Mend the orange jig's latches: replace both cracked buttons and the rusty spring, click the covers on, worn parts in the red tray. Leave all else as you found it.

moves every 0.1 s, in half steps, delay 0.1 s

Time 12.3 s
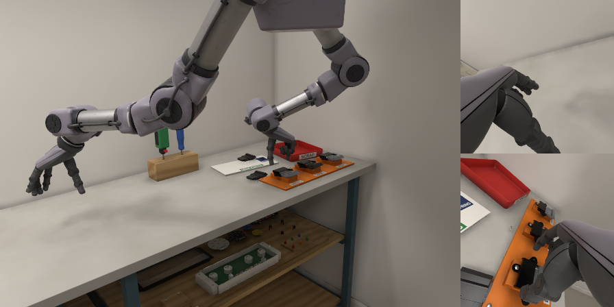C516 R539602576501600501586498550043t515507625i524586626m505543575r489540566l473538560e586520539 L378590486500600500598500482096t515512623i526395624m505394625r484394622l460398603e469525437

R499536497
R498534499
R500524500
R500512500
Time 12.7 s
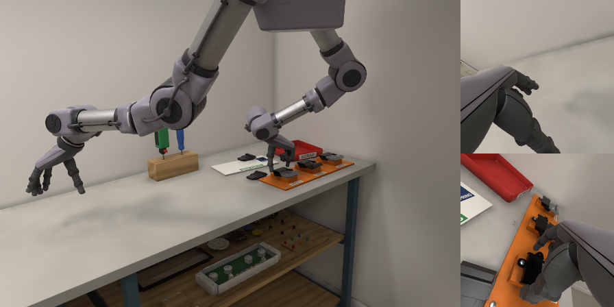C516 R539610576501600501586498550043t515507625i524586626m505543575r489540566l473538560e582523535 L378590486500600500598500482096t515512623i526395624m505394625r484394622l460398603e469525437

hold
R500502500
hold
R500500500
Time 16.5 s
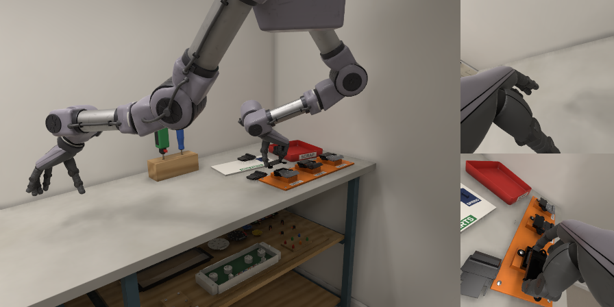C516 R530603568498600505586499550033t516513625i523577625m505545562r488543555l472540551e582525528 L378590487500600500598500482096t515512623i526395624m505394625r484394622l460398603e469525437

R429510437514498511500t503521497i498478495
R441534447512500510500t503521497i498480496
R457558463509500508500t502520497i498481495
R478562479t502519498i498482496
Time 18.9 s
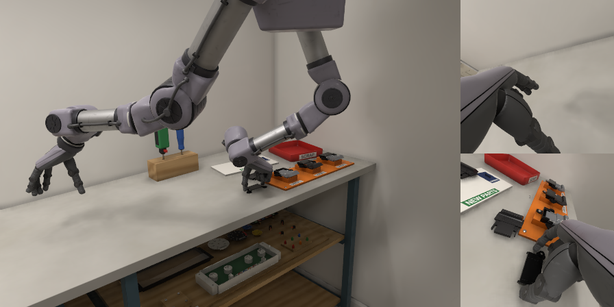C516 R514618554489598516586501551042t515507625i524584626m505543571r489540563l473538557e564535505 L378590486500600500598500482096t515512623i526395624m505394625r484394622l460398603e469525437

R500494500m500500502
R500490500r500500501l500500501
R500476500
R503460499
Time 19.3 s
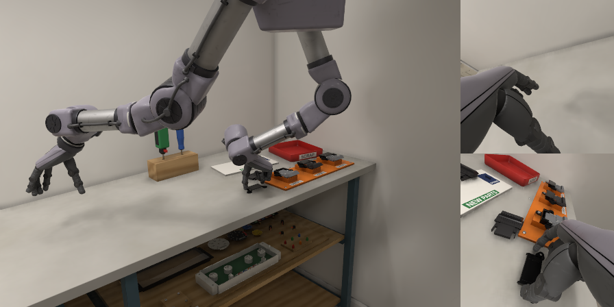C516 R514616554489598516586501551040t515509625i524584626m505543574r489540566l473538559e564535505 L378590486500600500598500482096t515512623i526395624m505394625r484394622l460398603e469525437

R512442503498500499500
R525432509495500497500
R551450517492500495500
R575472525490500493500
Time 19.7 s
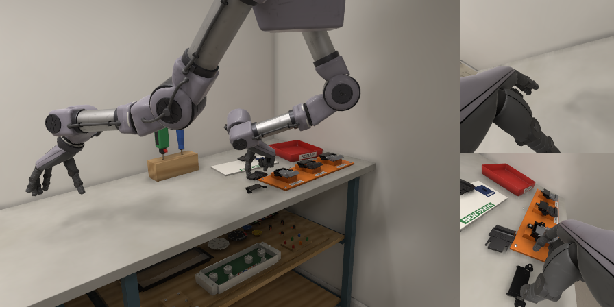C516 R518604555490599514586501551040t515509625i524584626m505543574r489540566l473538560e570533504 L378590486500600500598500482096t515512623i526395624m505394625r484394622l460398603e469525437

R587492528489500491500
R587498528488500490500
R587500528487500491500
R581502526490500493500
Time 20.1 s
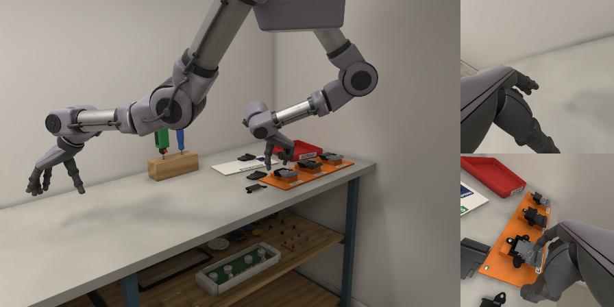C516 R537602561497600505586500551040t515509625i524584626m505543574r489540566l473538560e584524516 L378590486500600500598500482096t515512623i526395624m505394625r484394622l460398603e469525437

R562508519493500496500
R538512511
R520508506498500499500
hold
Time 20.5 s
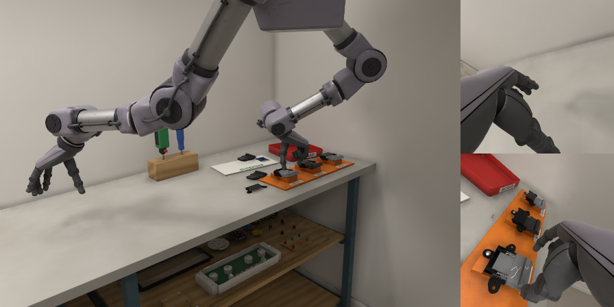C516 R549604564499600500586500551040t515509625i524584626m505543574r489540566l473538560e593516526 L378590486500600500598500482096t515512623i526395624m505394625r484394622l460398603e469525437

hold
hold
hold
R498522499500502500500
R499540497
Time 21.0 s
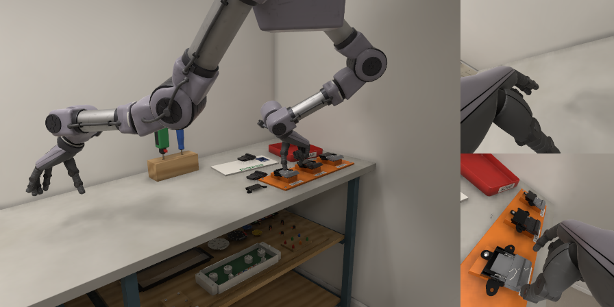C516 R549604565500600500586500551040t515509625i524584626m505543574r489540566l473538560e594515527 L378590486500600500598500482096t515512623i526395624m505394625r484394622l460398603e469525437

R498532496
R500516500
hold
hold
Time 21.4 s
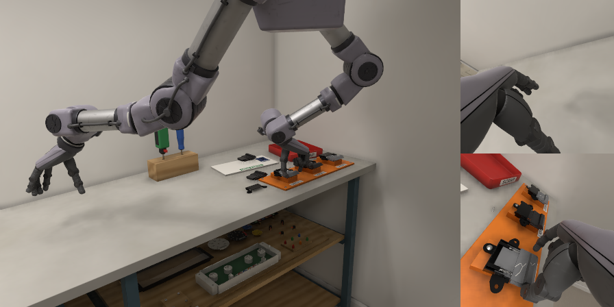C516 R549610564500600500586500550040t515509625i524584626m505543574r489540566l473538560e591519525 L378590486500600500598500482096t515512623i526395624m505394625r484394622l460398603e469525437

R498500499498500499500
hold
hold
Rt500499500i500499500
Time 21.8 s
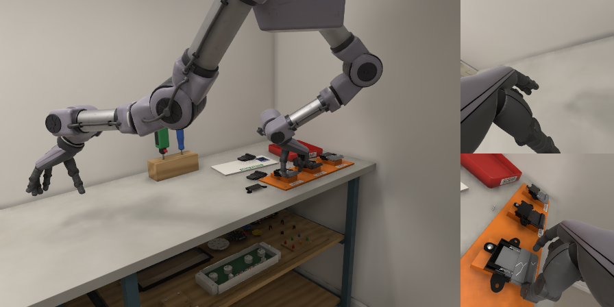C516 R549610564500600499586500550040t515509625i524584626m505543574r489540566l473538560e590519525 L378590486500600500598500482096t515512623i526395624m505394625r484394622l460398603e469525437

Rt500503500i499495500
hold
Ri499495500
Rt500503500i499495500
Ri499495500
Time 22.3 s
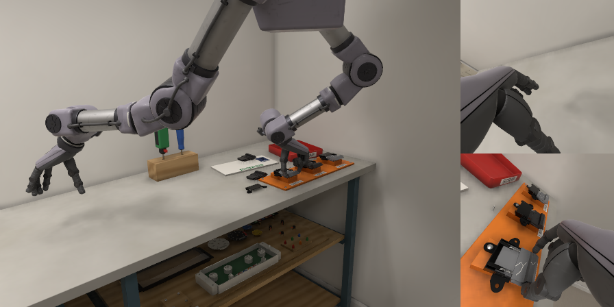C516 R549610564500600499586500550035t515511625i523579626m505543574r489540566l473538560e590519525 L378590486500600500598500482096t515512623i526395624m505394625r484394622l460398603e469525437

Rt500503500i499495500
Rt500503500i499494500
Rt500499500i500497500
Rt501505500i500494499l500500499
Rt501511499i499490498m500500497r500500497l500500498
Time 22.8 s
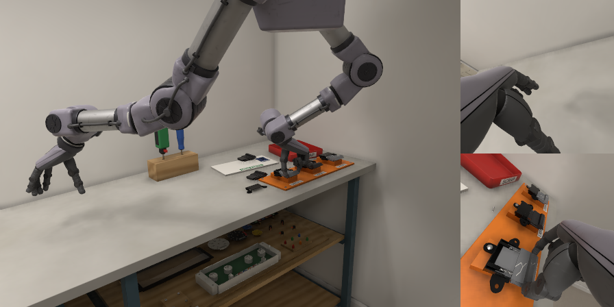C516 R549610564500600500586500550032t515512625i523575626m505543574r489540566l473538560e590519525 L378590486500600500598500482096t515512623i526395624m505394625r484394622l460398603e469525437

Rt501516498i499486497l500500497
R500500500m500500497r500500497
R500498500t501516498i499484497m500500497r500500497l500500498
R500494500502500501500i499484496m500500497l500500498
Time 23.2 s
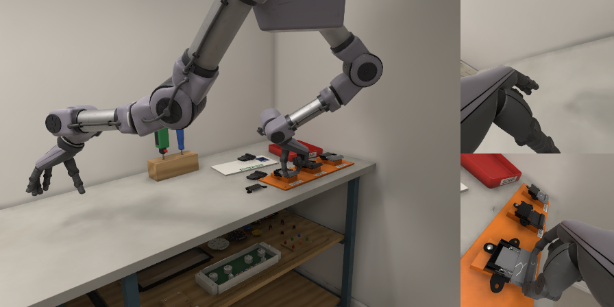C516 R549610564500600500586500550030t514514624i523574626m505543571r489540563l473538557e590519525 L378590486500600500598500482096t515512623i526395624m505394625r484394622l460398603e469525437

R501490498507500504500m500500497r500500497l500500498
R502486497511500509500m500500497r500501497l500500498
R502480497514500511500
R500478500514500511500t503516498m500500497r500501497l500501498
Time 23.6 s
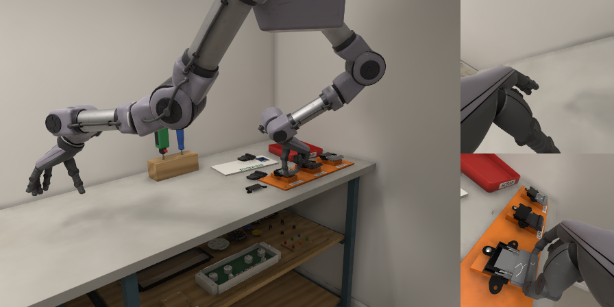C516 R549608564497600504587501550030t514514624i523573626m505543567r489540559l473538555e592517523 L378590486500600500598500482096t515512623i526395624m505394625r484394622l460398603e469525437

R490486512510500507500
R481494526503500502500
R469498544m500501498r500501499l500501498
R462500554498500499500
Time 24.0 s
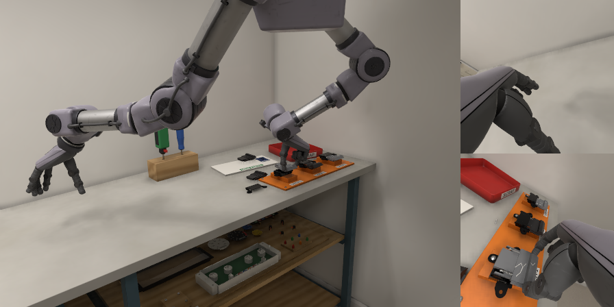C516 R547605567491599511587502550030t514513624i523573626m505543565r488541557l473538553e594516524 L378590486500600500598500482096t515512623i526395624m505394625r484394622l460398603e469525437

R455502562
R451500564498500499500
R453500565
R452500567498500499500
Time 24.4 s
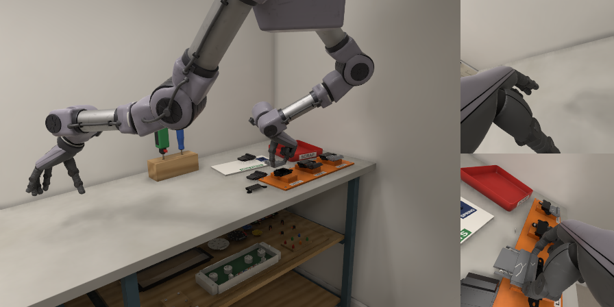C516 R537605579492599510587502550030t514513624i523573626m505544563r488542556l472539551e587519537 L378590486500600500598500482096t515512623i526395624m505394625r484394622l460398603e469525437

R453500565498500496500
R453500565
R455508562
R461520553
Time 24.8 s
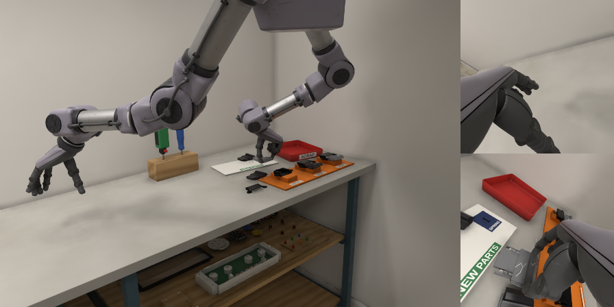C516 R527605594494599508587501550030t514513624i523573626m505544563r488542556l472539551e577522550 L378590486500600500598500482096t515512623i526395624m505394625r484394622l460398603e470525437

R473530535498498499500
R486532517497498498500
R495522508488500490500
R493508507476500482500
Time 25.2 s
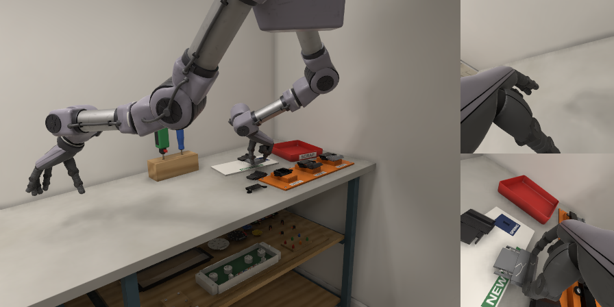C516 R521611602495600507586501551030t514513624i523573626m505544563r488542556l472539551e567526552 L378589486500600500598500482096t515512623i526395624m505394625r484394622l460398603e469525437

R490496512470500476500
R491494513470500476500
R491492511472500477500
R492490509474500478500
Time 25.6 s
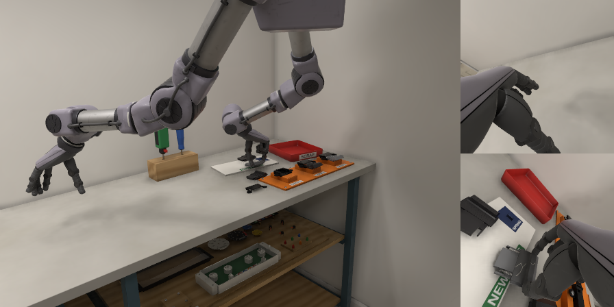C516 R520611603510599487586498551030t514513624i523573626m505544563r488542556l472539551e556528557 L378590486500600500598500482096t515512623i526395624m505394625r484394622l460398603e469525437

R492488509477500480500
R493490507481500485500
R499494502491500492500
R505496496
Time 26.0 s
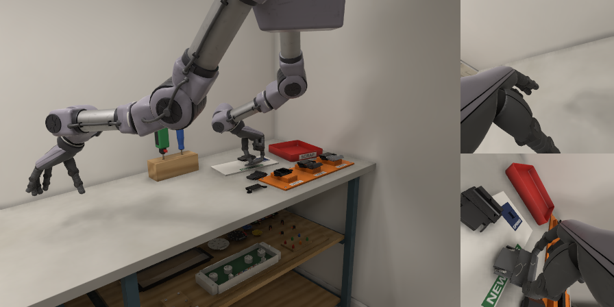C516 R519609604524592470586495551030t514513624i523573626m505544563r488542556l472539551e544530560 L378589486500600500598500482096t515512623i526395624m505394625r484394622l460398603e469525437

R509494489505500503500
R511488486512500508500
R519480479519500515500
R522478474523500520500
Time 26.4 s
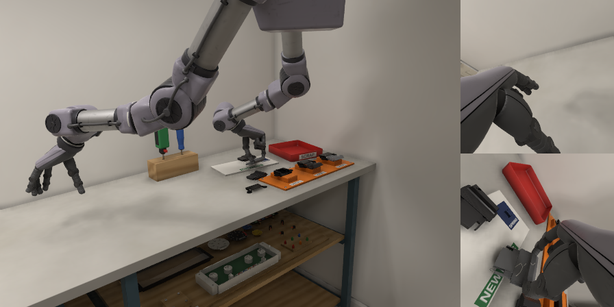C516 R520607603523594473586494551030t514513624i523573626m505544563r488542556l472539551e549529559 L378590486500600500598500482096t515512623i526395624m505394625r484394622l460398603e469525437

R516484482515500514500
R504494493
hold
hold
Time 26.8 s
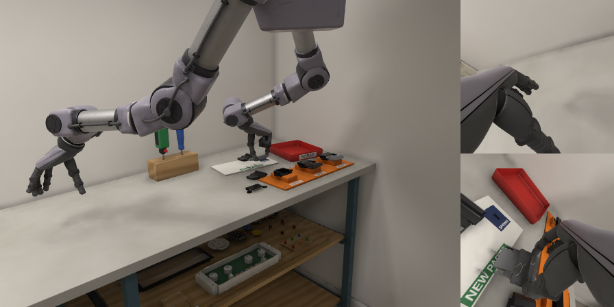C516 R523604599513598484586497551030t514513624i523573626m505544563r488542556l472539551e562524560 L378590486500600500598500482096t515512623i526395624m505394625r484394622l460398603e469525437

hold
hold
R514492511500502500500
R533486526502502501500
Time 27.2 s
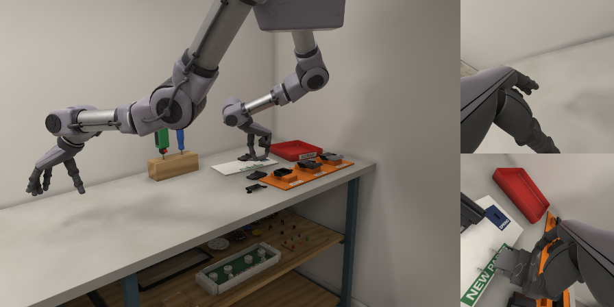C516 R523604599513598483586497551030t514513624i523573626m505544563r488542556l472539551e562524560 L378590486500600500598500482096t515512623i526395624m505394625r484394622l460398603e469525437

R556486546505504503500
R571494556507508504500
R580498561507510504500
R580498561508510505500
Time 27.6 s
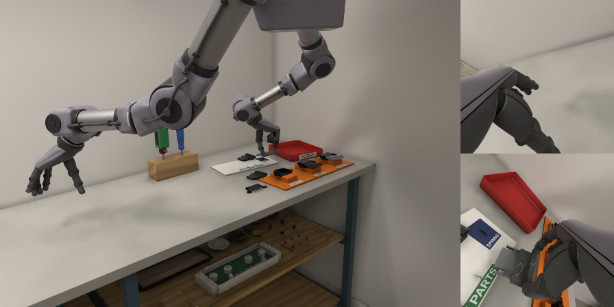C516 R534602608511598486588497547030t514513624i523573626m505544563r488542556l472539551e569513569 L378590486500600500598500482096t515512623i526395624m505394625r484394622l460398603e469525437

R583498563510510507500
R581498562510510507500
R581498562510510507500
R578498560510510507500
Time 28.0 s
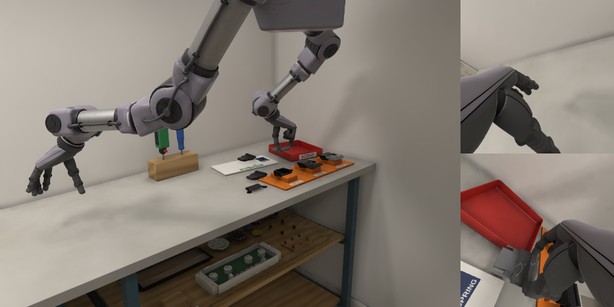C516 R551602622505600492592498540030t514513624i523573626m505544563r488542556l472539551e574499578 L378590486500600500598500482096t515512623i526395624m505394625r484394622l460398603e469525437

R580500561510510507500
R581502562511510505500
R573520557509510504500
R559540545508508503500
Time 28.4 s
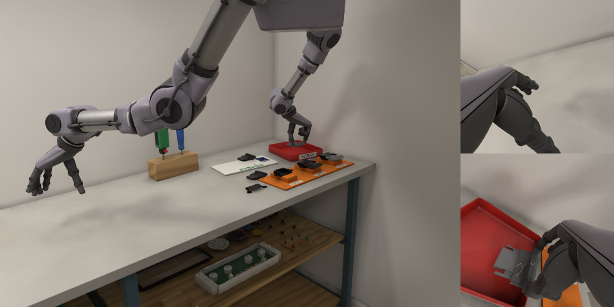C516 R569602636500600499594500533030t514513624i523573626m505544563r488542556l472539551e575493581 L378590487500600500598500482096t515512623i526395624m505394625r484394622l460398603e469525437

R536554526
R513558509
R501544498
R496524495
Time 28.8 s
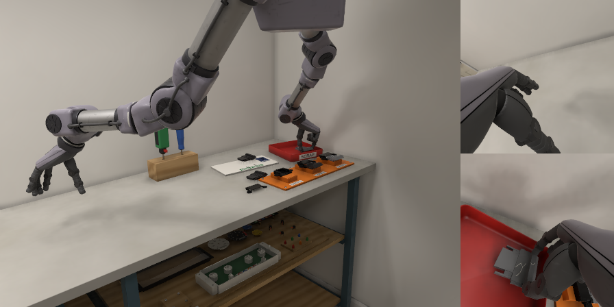C516 R577612643499600502596501529030t514513624i523573626m505544563r488542556l472539551e569509574 L378590486500600500598500482096t515512623i526395624m505394625r484394622l460398603e469525437

R498510499
hold
hold
hold
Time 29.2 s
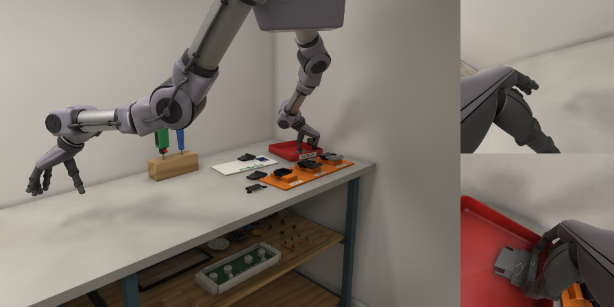C516 R577615642499600503595500530030t514513624i523573626m505544563r488542556l472539551e565513572 L378590486500600500598500482096t515512623i526395624m505394625r484394622l460398603e469525437

hold
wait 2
R498502499
hold
hold
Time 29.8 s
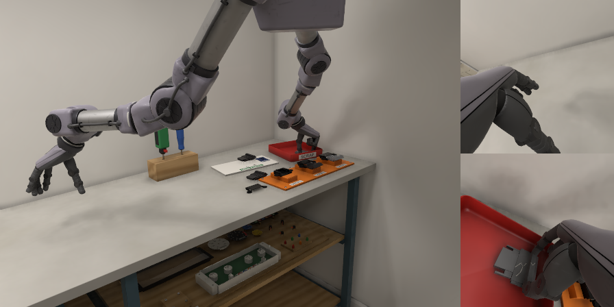C516 R577615642499600503595500530030t514513624i523573626m505544563r488542556l472539551e565513572 L378590487500600500598500482096t515512623i526395624m505394625r484394622l460398603e469525437

hold
Rt502512499i499489498r500501500l500501500
Rt501504500i500496500r500501500
Rt500499500i500501500r500499500l500499500
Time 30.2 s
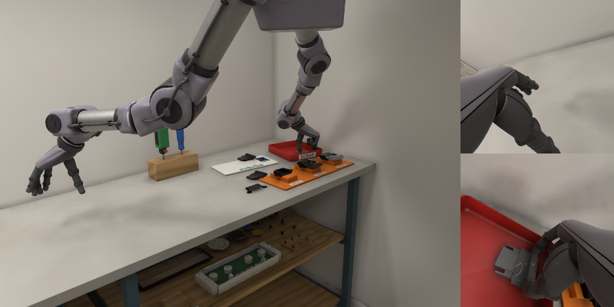C516 R577615642499600503595500530030t514513624i523573626m505544563r488543556l472540551e565513572 L378590487500600500598500482096t515512623i526395624m505394625r484394622l460398603e469525437

Rr500499500l500499500
Rt500499500i500501500
Rt500499500
Rt500497500i500503500
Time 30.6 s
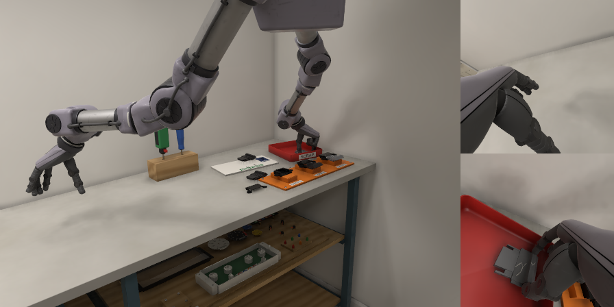C516 R577615642499600503595500530033t514511624i523575626m505544563r488542556l473539551e565513572 L378590486500600500598500482096t515512623i526395624m505394625r484394622l460398603e469525437

Rt501494500i501509500m500499503r500499503l500500502
Rt501493500i501511500m500500506r500499505l500499505
Rt501497500m500500507r500498506l500498505
R500498500t500501500i500502500m500500506r500499506l500499505
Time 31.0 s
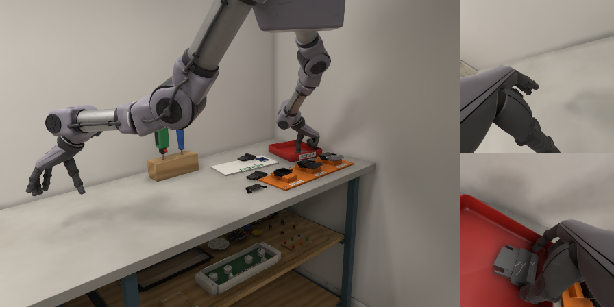C516 R577616642499600503595500530043t515506625i524584626m505544567r488541560l473538554e565513572 L378590486500600500598500482096t515512623i526395624m505394625r484394622l460398603e469525437

Rt500503500i500499500m500500505r500500505l500500504
R500498500t500503500i500498500m500500504
R500492500r500500502
R502486501
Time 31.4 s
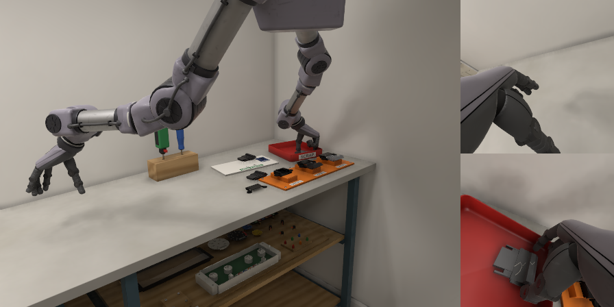C516 R577615642499600503595500530041t515508625i524585626m505544573r489540565l473538559e566513572 L378590486500600500598500482096t515512623i526395624m505394625r484394622l460398603e469525437

R502480501
R500478500
R500476500
R500474500
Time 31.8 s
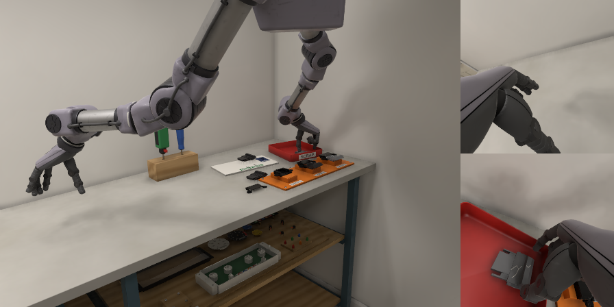C516 R577611642499600503595500530040t515508625i524584626m505544574r489540566l473538559e570508574 L378590486500600500598500482096t515512623i526395624m505394625r484394622l460398603e469525437

R500482500
hold
hold
hold
